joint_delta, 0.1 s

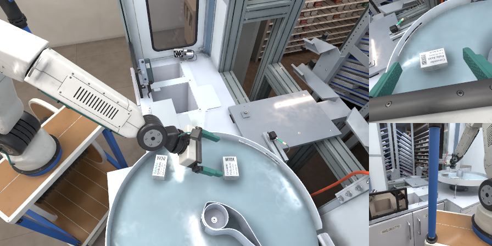R joints -19 16 115 137 12 36, 884 223 265, 74 40 -54, 48 -88 1, 110. Camera 963 -107 884, -30 51 -81, 87 50 0

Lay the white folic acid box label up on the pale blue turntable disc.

R503479513478499522500
